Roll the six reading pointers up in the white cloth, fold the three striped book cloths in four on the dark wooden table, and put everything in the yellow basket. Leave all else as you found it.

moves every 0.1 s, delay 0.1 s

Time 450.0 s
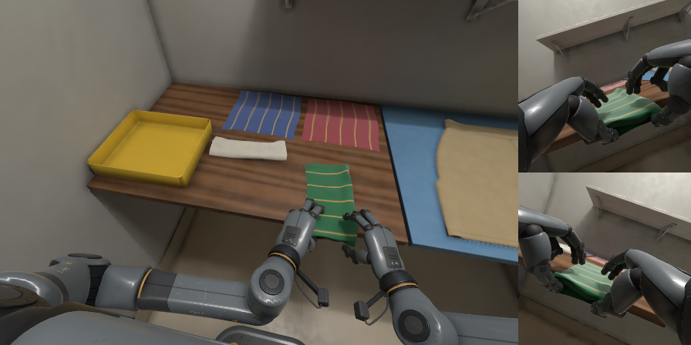C550 R553633313473574562515440579061t517508623i527585624m506586624r487541567e627556244 L533634319547574547485559421060t516492624i527415624m506415625r487460567e418611280 E511550

R500504500499500500500t500499500i500501500m500501500 L500504499t500502500i500498500m500498500
R500504500499500500500t500493500i501507500m500507500 L500504499499500500500t501507500i501493500m500493500
R500504500499500500500t500499500i500501500m500501500 L500504499t501502500i500498500m500498500
R500503500t500494500i501506500m500506500 L500504500499500501500t500506500i501494500m500494500e500499503
R500504500499500500500 L500504500t500504500
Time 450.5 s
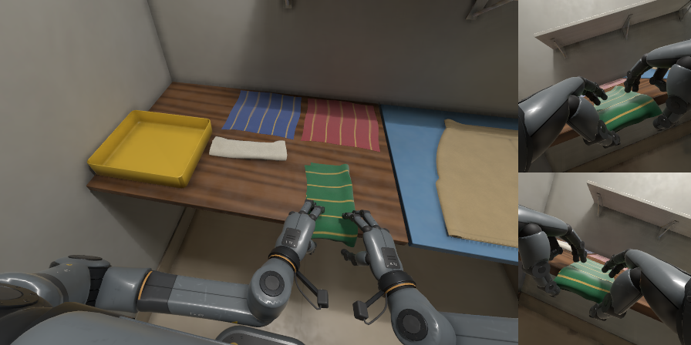C550 R553635313473575560515441580071t516503623i528591624m506591624r487541567e626556245 L534636318547575546485558420072t517498624i528409625m506409625r487460567e418611279 E511550

R500504500 L500504499
R500504500499500500500 L500504499499500500500
hold
L499501500
hold
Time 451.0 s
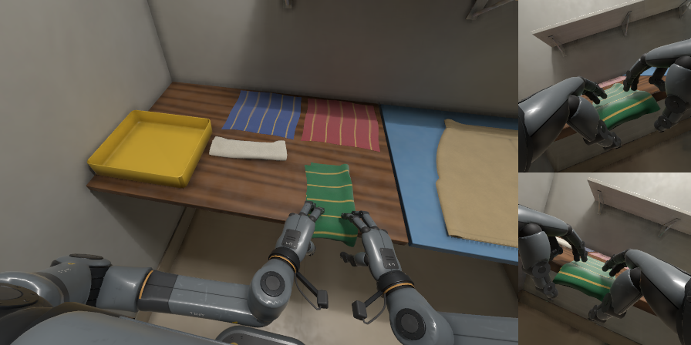C550 R553637313473576559515443581079t516499623i528594624m506595624r487541567e626557245 L533638318547576545485557419080t517502624i528405625m506405625r487460567e418611279 E511550

hold
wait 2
R499501500 L501501500
L501502500
R499502500 L501502499
L500502499
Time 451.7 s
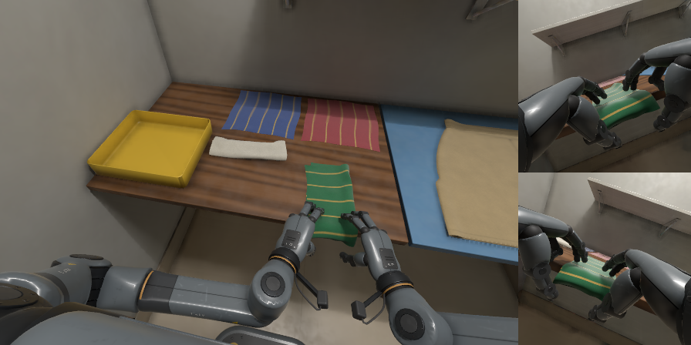C550 R553637313473576559515443581079t516499623i528595624m506595624r487541567e626558246 L534639318547576545485557419080t517502624i528405625m506405625r487460567e418611279 E511550

R500502500 L500502500
L500502500
R499501500 L501502500
R499502500 L501502500
R499502500 L501502500
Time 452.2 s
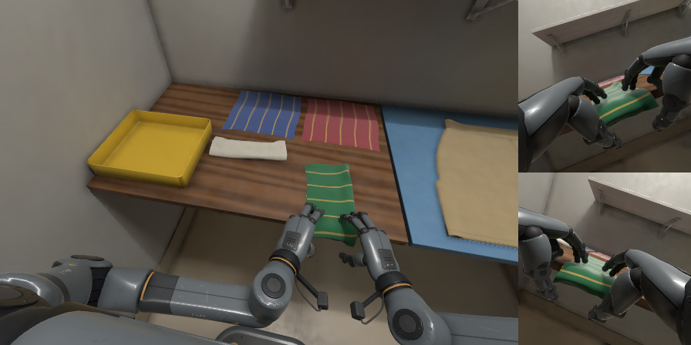C550 R552638313473576559515443581079t516499623i528595624m506595624r487541567e626558246 L534640318547576545485557419080t517502624i528405625m506405625r487460567e419612279 E511550

R499501500
R499501500 L500502499
R500502501 L501502501
R500502502 L501502503
R501502504 L501502505m500502500
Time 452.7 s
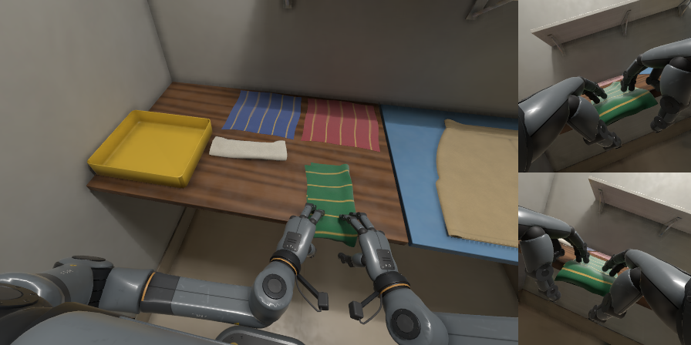C550 R552639314473576559515442580079t516499623i528595624m506595624r487541567e626559247 L534640318547576545485557419081t517502624i528405625m506404624r487460567e419612279 E511550

R501502506 L501502506
R501502507 L502502507
R501502507 L502502508m500502500
R501501506 L502502508m500503501
R501501505m500498501 L501502506
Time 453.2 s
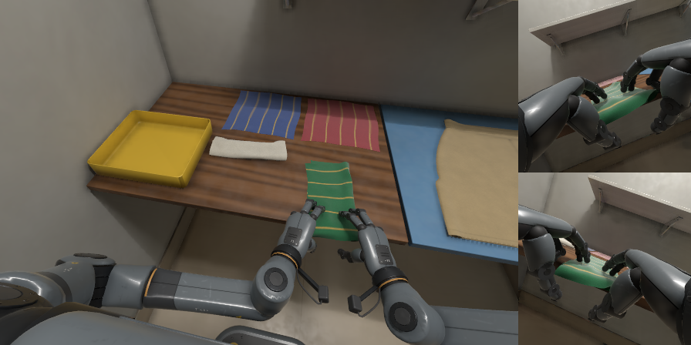C550 R553639317474576560515442580080t516499623i528595624m506597624r487541567e626560248 L535640321547576545485557420081t517502624i528405625m506404624r487460566e420612280 E511550

L501503505
R500502502
Rm500497500 Lr500499502
hold
Lr500499503
R500500501 L500501503
R500496501m500496501 L500496503m500503500
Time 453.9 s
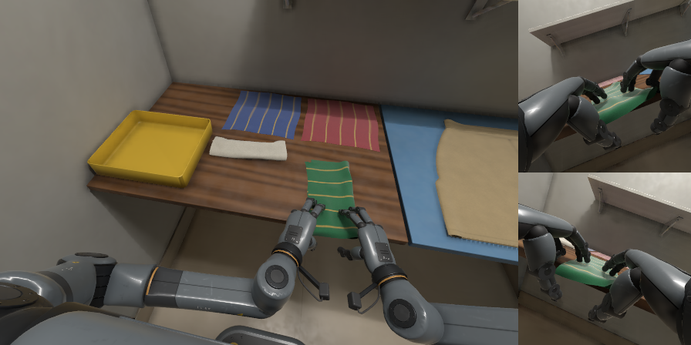C550 R553639318474576560515442580080t516499623i528595624m506596624r487541567e625560249 L535640322546576546485558420080t517502624i528405625m506405625r487460566e420612281 E511550

R500494501502500500500t500503500i500498500m500498500 L500494502502500499500t500498500i500502500m500501500r500500501
R500495500507500499500t501509501i500495501m500497500r500500499 L500494501507500498500t500492501i500505501m500503500r500500498
R501497499511500498500t500502500i500498500m500500499r500499500 L499496499511500497500t500486501i499508501m500505500r500500497
R501498498513500498500t500507501i500496501m500496500r500500499 L498498499513500497500t500499500i500502500m500502500r500500499
R501498498514500498500t500501500i500499500m500498500r500500501 L498498499514500497500t500500499i500502499m500503499r500500501e501498504
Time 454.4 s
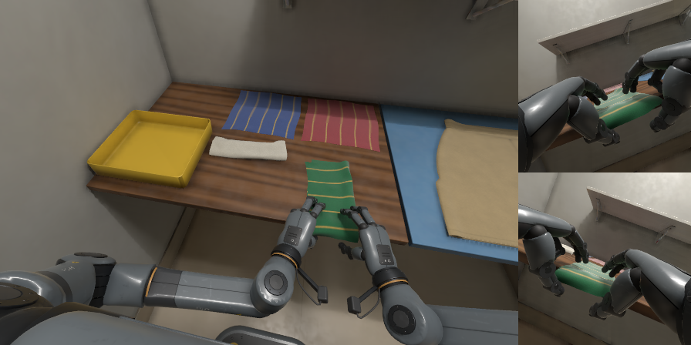C550 R553637318475569568514433573072t517504624i528591625m506592624r487540566e625561248 L535638323548569554487567427066t517493625i527411625m506410625r487459565e420612280 E511550

R500499498514500497500t500502500 L499498498514500497500t500501500i500499500m500502500r500500501
R500499498512500497500t500506500i500497500m500497500r500500499 L499499498512500498500t500493500i500503500m500505500r500500498
R501499499511500498500t500502500m500495500r500499500 L499499498510500498500t500498500i500503500m500503500r500500501
R500499499508500499500t500503500i500497500m500495500r500499500 L499499498508500498500t500499499i500504500m500504500r500500501
R500500499505500499500i500497499m500495500r500500501e497504506 L500499499506500499500t500502500i500499500m500501500
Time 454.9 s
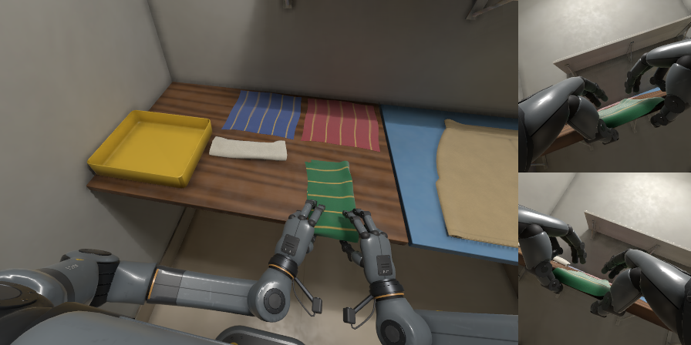C550 R554635317477553582511418556062t517509624i527588625m506587624r487540566e623569249 L534636322551553568490582444061t517491624i527413625m506414624r487460566e421611282 E511550

R500499498503500499500t500502499i500497499m500495500 L500499499t500495500i500502500m500504500r500500499
Rt500503500i500496500 Lt500499500m500502500r500501500
R500499498t500503500i499494500m500495500 L499498499t500497500i500504500m500505500
R499497498t500504500 L499497498t500497500i500505500m500504500r500500501
R499496498t500504500i500495500m500495500 L499496498i500505500m500505500
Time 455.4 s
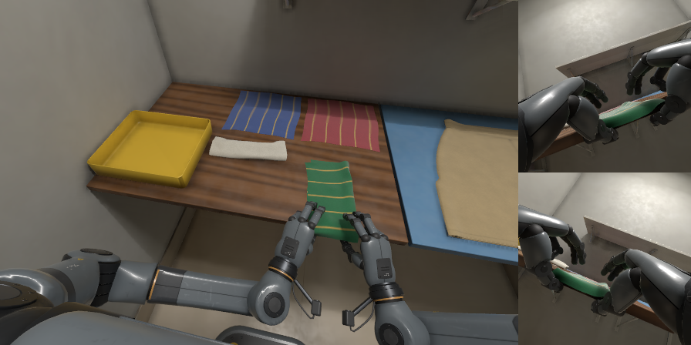C550 R554635316478550584510415553052t517512624i527581625m506580625r487540567e622570251 L534635321551550570490584447055t517490624i527416625m506419625r487460567e421611282 E511550

R500496499t500504500i500496500 L499495499t500497500i500505500m500505500
R500495499t500504500i500495500m500495500 L500495499t500496500i500505500m500505500
R499495499t500504500i500495500 L500495498i500505500m500504500
R499495498t500504500i500496500m500495500 L500495498t500496500i500505500m500505500
R500495498t500504500i500496500 L499496499t500496500i499505500
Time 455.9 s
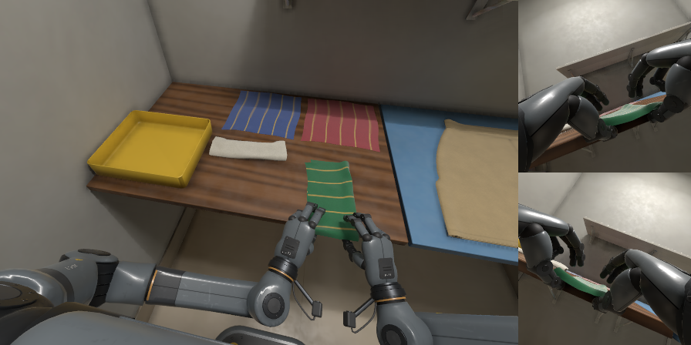C550 R553632316478550584510416553040t517518624i526574624m506574624r487540567e623568250 L534633320551550570490584447043t517484624i526424625m506426625r487460567e420611282 E511550

R500496498t500504500i500496500m500495500 L499496499t500495500i499506500m500505500
R499497499t500505500i500496500 L500497498t500495500i499505500m500504500
R499498499t500505500i500496500m500495500 L500498498t500495500i499506500m500505500
R500499499t500505500i500496500m500496500 L500499498t500494500
R500500498t500505500i500496500m500495500 Lt500494500i499506500m500505500
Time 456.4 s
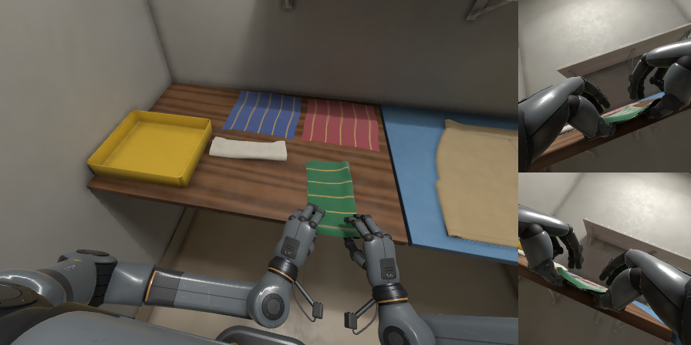C550 R553630315478550584510416553027t517524624i525568624m506567625r487540567e624567249 L534631320551550570490584447029t517478624i525432625m506433625r487460567e420611281 E511550

R499500498t500505500i500496500m500496500 L500500498t500494500
R499500498t500505500i500496500m500495500 Lt500494500i500505500m500505500
Rt500505500i500496500 L499500498t500494500
R500501499t500505500i500496500m500495500 Lt500494500i500505500m500505500
R500501499t500505500i500495500 L500501499t500498499i500502499m500501499
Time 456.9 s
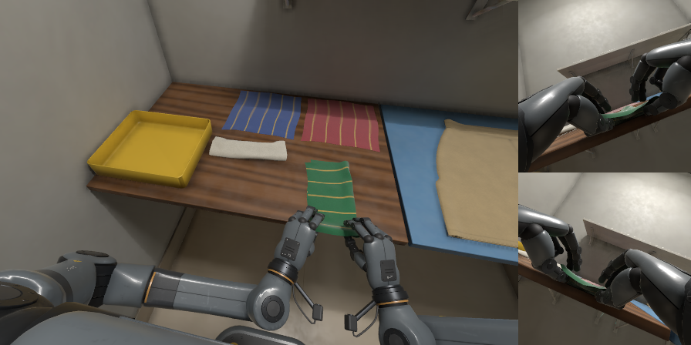C550 R553631314478550584510416553014t517531624i525562625m506561625r487540567e624567249 L534631319551550570490584447013t517469624i525439625m506439625r487460567e420611281 E511550

R500501498t500505500i500495500m500495500 L500502499t500493498i500505499m500504499r500500498
R500502498t500505500i500495500m500495500 L500502498t500497500i500503500m500502500r500500499
Rt500505500i500495500m500495500 Lt500497500i500504500m500504500
Rt500505500i500495500m500495500 Lt500498501i500504501m500504501r500500501
Rt500505500i500495500m500495500 Lt500496500i500505500m500504500
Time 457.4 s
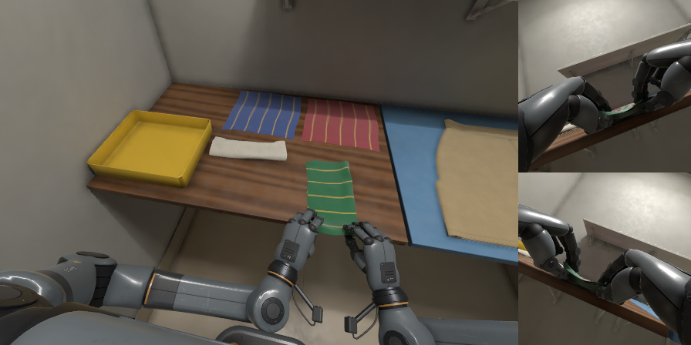C550 R553631313478550584510416553000t517538624i524555625m506554625r487540567e624568248 L534632318551550570490584447003t517464623i524444625m506444624r487460566e420612281 E511550

Rt500506500i499494500m500494500 Lt500496500i499506500m500505500
Rt500508499i499493499 L500500500t500495500i499506499m500505500
Rt501512496m500494497r500500499 Lt500494500m500505500
Rt502521493i499489496m500490495r500500497 Lt500494499i500504499m500503500
Rt503528490i499486495m500487493 Lt501487496i499508497m500505497r500500499
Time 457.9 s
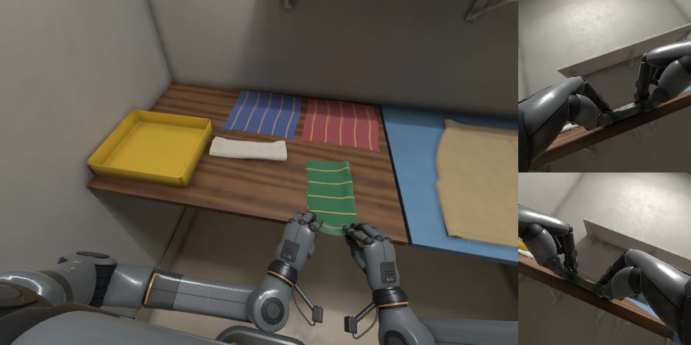C550 R553631313478550584510416553000t517538625i524552625m506551626r487540566e624568248 L534632318551550570490584447000t516463625i524448625m506449626r487460567e420612281 E511550

Rt503528490r500500497 Lt502479492i499512495m500509495r500500497
Rr500500497 Lt503475490i499515494m500511494
Rr500500497 Lr500500497
Rr500500497 Lr500500497
R500499501499500501500r500500497 L500499501r500500497
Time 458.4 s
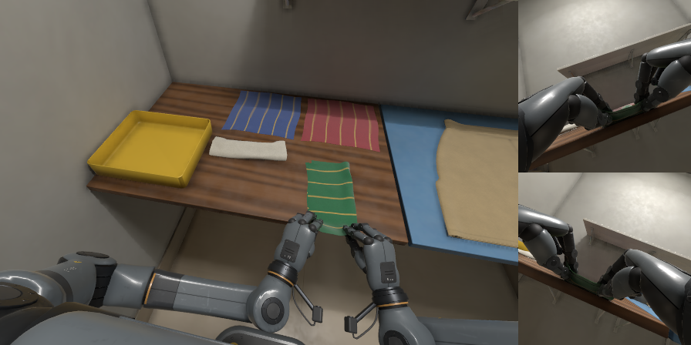C550 R553631313478550584510416553000t517539625i524552625m506550626r487540561e624568248 L534632318551550570490584447000t516462625i524448625m506450625r487460563e420612281 E511550

R500497502498500501500 L500497503498500500500r500500497
R500495504496500501500r500501497 L500495504496500500500r500500497
R501494505495500501500 L500493505496500501500
R501492507494500501500 L500492506495500502500r500499497e498497505
R501490508494500501500r500501499 L501491508493500502500
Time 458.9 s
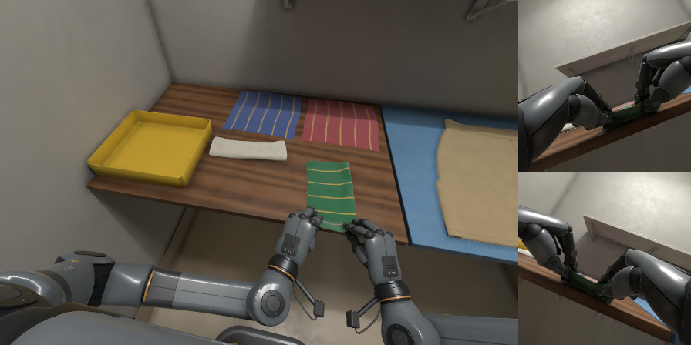C550 R553629315477555581511419558000t517539625i524552626m506550626r487541557e625565248 L534630320551554567489581442000t516462625i524448625m506450625r487460559e419611281 E511550

R502489510492500501500 L502489509492501501500
R502488511491500502500r500502499 L502487511491500501500r500499499
R502486512490500502500 L501486512489500502500
R502485513489500502500 L501486513489500502500r500499499
R502485514488500503500 L502485513488501502500
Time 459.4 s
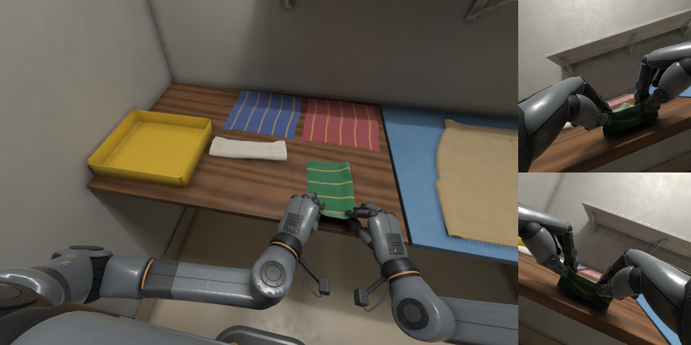C550 R554623321475567570513430571000t517539625i524552626m506550626r486543556e627555245 L535624326549567556487569429000t516462625i524448625m506450625r487458557e418610283 E511550

R503486514487500503500 L502485513488501503500
R503485515487500503500 L502485514488500503500
R503485515487500502500 L502486514487500503500
R503485515488500502500e499480497 L502486514487500502500e508493516
R503486515488500503500 L502486514488500502500
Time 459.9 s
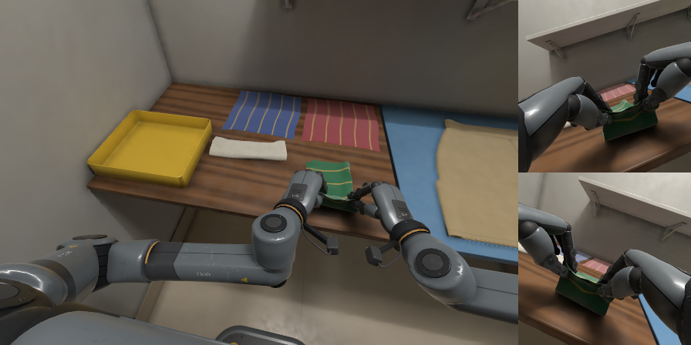C550 R555615329471581550516452586000t517539625i524553626m506550626r486543556e627541240 L536616334546581536484548414000t516461625i524448625m506450625r486457556e422607290 E511550

R502487515487500503500 L502487514488500503500
R502488514487500502500 L502488514487501503500
R503490514487500502500 L503490514487501503500
R503491515487501503500 L503492514487500503500
R502493515487501503500 L502494514487500503500
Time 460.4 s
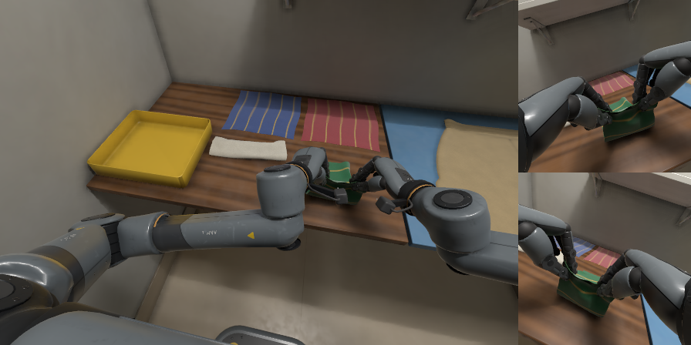C550 R556610336467589531517473595000t517539625i524553626m506550626r486543556e626536241 L537611341542589518482527405000t516461625i524448625m506450625r486457556e426604296 E511550

R502494515487500503500 L502494514487500503500
R503496515486500502500 L502496515487500503500
R503498515486500502500 L502498515487501503500e511489514
R502501516487501503500e489481524 L503501517487501502500e510489513
R502504518488501503500 L503504518487500502500
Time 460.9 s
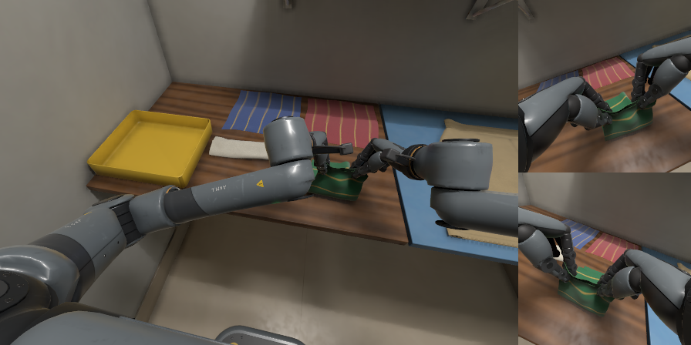C550 R558608343463593508518499598000t517539625i524553626m506550626r486543556e623528249 L538609348537593494481502402000t516461625i524448625m506449625r486457556e433599303 E511550

R504507519487500502500 L503507519488500503500
R504510519487500502500e483487530 L503510519488500503500
R503511520489501502500e484494529 L503511519489500502500
R503513519489501501500e483496529 L503512519490500502500
R503514519490500501500 L503515519490500502500
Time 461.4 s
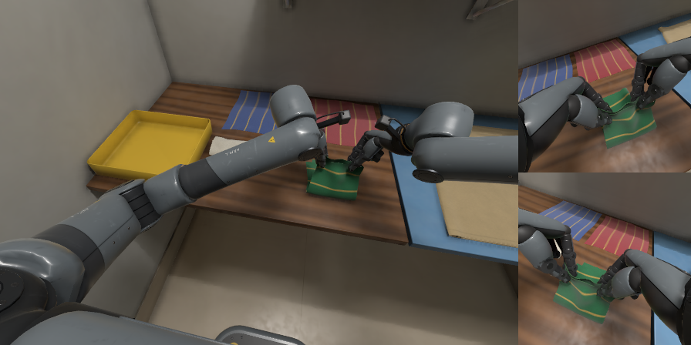C550 R559614353459590487518522596000t517539625i524553626m506550626r486543556e615520264 L539614357533590473482478404000t516461624i524448625m506449625r486457556e439595309 E511550

R503515519491500502500 L503517519491500502500
R503517517491500502500 L504517517492500501500
R503516515493500501500 L504516516493500501500
R503514513495500500500 L503514514495500501500
R502512512496501500500 L502512512497500501500
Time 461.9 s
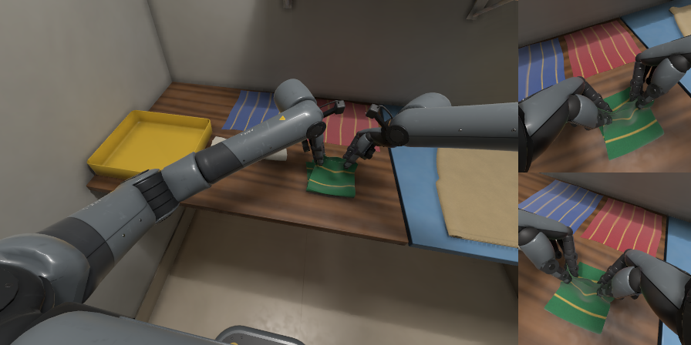C550 R560622362457586473516537591000t517539625i524553626m506550626r486543556e607525277 L541623366530586459482462409000t516461624i524448625m506449625r486457556e447591312 E511550

R502510510497501500500 L502510509498500500500
R502509508498500500500 L501509508498499500500
R501507506 L501507506
R501504504499500501500 L501505504499500501500
hold
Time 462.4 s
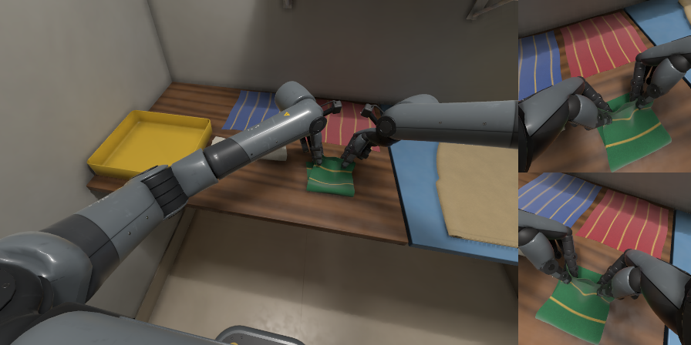C550 R561627366456584469516542589000t517539625i524553626m506550626r486543556e604532283 L542628371530584455483458411000t516461624i524448625m506449625r486457556e452589313 E511550

hold
R500500500
hold
L500500501
R499502503 L500502503
R499504505 L500503505
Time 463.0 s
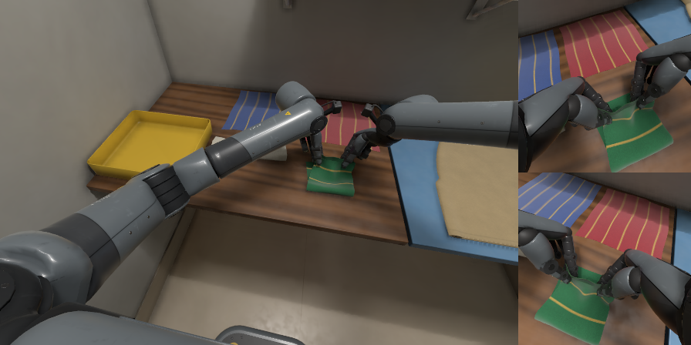C550 R561627367455584468516542589000t517539625i524553626m506550626r486543556e604533284 L542628371529584455483458411000t516461624i524448625m506449625r486457556e453589313 E511550

R500504505 L500504505
R500502504t503526490m500488493 L500502503t503477491i499514494
Rt502517493i499492497m500494495r500499503 L500500501t502485494i499508497m500505496r500501503
R500499500t501503497i500504500m500504498r500497506 Lt501498498i500497499m500495498r500503506
Rt500493499i501507499m500510499r500497510 Lt501506499i501490500m500490499r500503507
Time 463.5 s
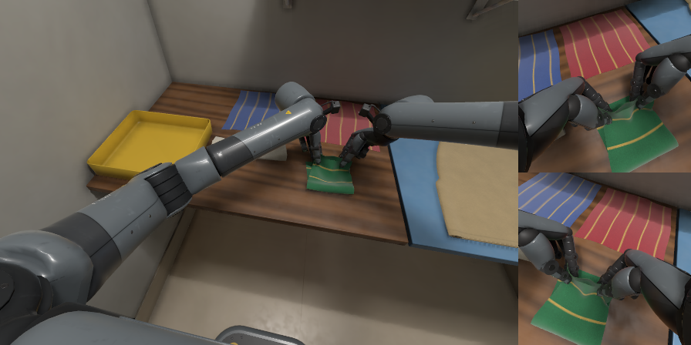C550 R561629369455584468516542589000t517539625i524553626m506551626r486543558e603535285 L541629373529584455483458411000t516461624i524448625m506449625r487458558e454588313 E511550

Rt500492499i501509499m500511500r500498507 Lt501508499i501487500m500489500r500502507
Rt500490500i501508499m500509500r500500505 Lt501509500i501491499r500500505
Rt500496500i500504500m500503500 L500500500t500504500i500498499m500497500
hold
Rt500498500i500502500m500502500 Lt500502500i500499500m500498500
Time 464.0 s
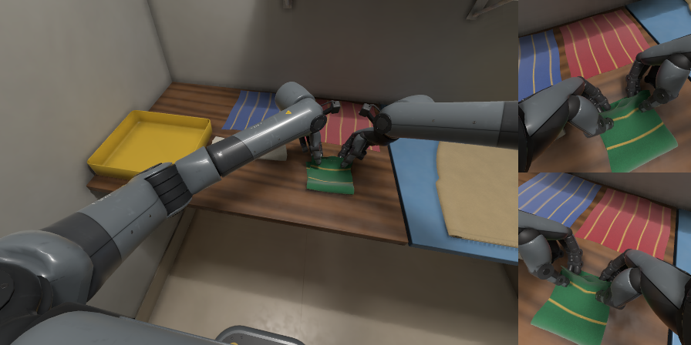C550 R561629369455584468516542589015t517531624i525563625m506562625r487540567e603534285 L541629373529584455483458411015t517469623i525437624m506438624r487460566e454588313 E511550

R500499501 L500499501
R500498501t500497500m500503500 L500498501t500504500i500496500m500496500
R500496501t500496500i500503500m500504500 L501496501t500504500i500496500m500497500
R501494502t500497500m500503500 L501494501t500504500i500496500m500496500
R501493502t500495500i500505500m500505500 L500493501t500504500i500496500m500496500
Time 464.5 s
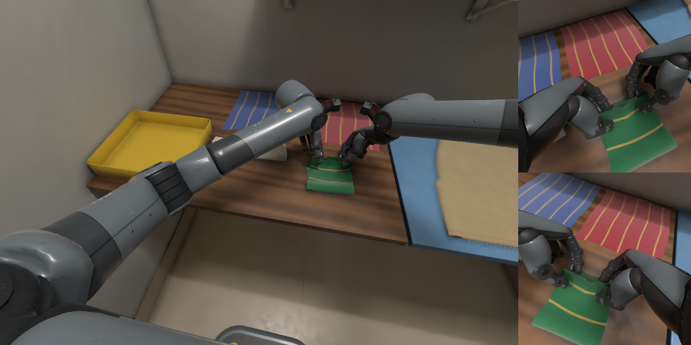C550 R561627369455584468516542589021t517528624i525566625m506566625r487540567e603534285 L542628374529584455483458411023t517473623i525434624m506434624r487460566e454587314 E511550

R500492501t500498500i500503500m500502500 L500492502t500504500i500497500m500496500
R499490501t500495500i501506500m500505500e498492500 L500490502t500505500i500495500m500495500
R499490502t500496500e498492499 L500490501
R500493501i500503500
L500498500
